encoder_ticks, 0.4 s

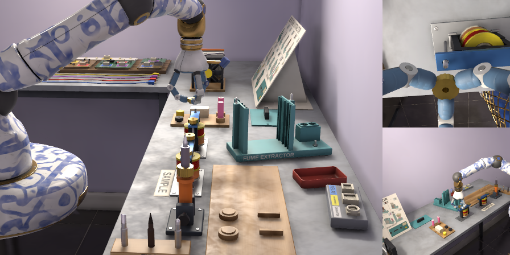R joints -21 57 61 72 -49 78 -160, 408 443 115, 0 -1 -100, -51 -86 1, 21, tips 0 -20 131, 17 9 132, -15 8 132. Torso joints 507. Camera 607 -996 525, -13 94 -31, 99 14 0
1806,2700,2739,2863,1491,2935,226,21,0,-20,131,17,9,132,-15,8,132,507

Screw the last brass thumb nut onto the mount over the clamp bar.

1804,2703,2736,2864,1489,2929,230,7,0,-15,128,8,5,127,-7,4,128,507
